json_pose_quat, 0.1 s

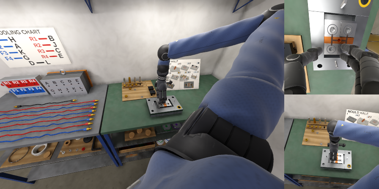R 426 -559 81, -8 6 -100, -83 56 10, 51, tips 0 -38 176, 15 36 178, -15 36 178. Base. Head -44 40. Camera 114 -67 609, 55 -52 -65, -69 -72 0
{"arm": {"position": [0.426, -0.559, 0.081], "rotation": [0.022, 0.469, -0.882, -0.045], "gripper": 0.051, "thumb": [0.000, -0.038, 0.176], "index": [0.015, 0.036, 0.178], "middle": [-0.015, 0.036, 0.178]}, "base": [0.000, 0.000, 0.000], "head": [-0.761, 0.699]}

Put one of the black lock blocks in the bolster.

{"arm": {"position": [0.426, -0.558, 0.091]}, "base": [0.000, 0.000, 0.001], "head": [-0.760, 0.699]}
